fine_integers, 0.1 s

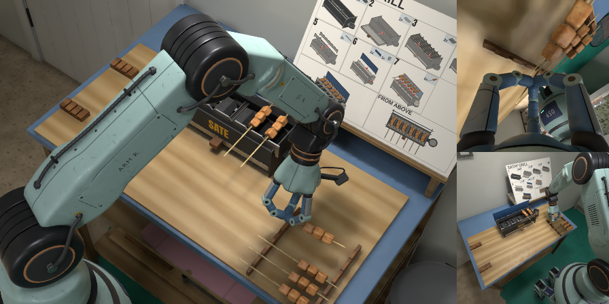R 381 -222 85, -42 -5 -91, -90 -10 42, 0, tips 0 -8 132, 6 4 132, -6 4 132. Base. Camera -260 -525 1242, 49 34 -80, 58 -82 0
38100,-22210,8486,20812,-18585,-4087,0,0,-773,13225,627,429,13238,-577,425,13190,0,0,0

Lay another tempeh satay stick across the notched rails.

39207,-19689,10890,21999,-16751,-3712,0,0,-468,13057,284,139,12970,-269,131,12934,2,-1,0
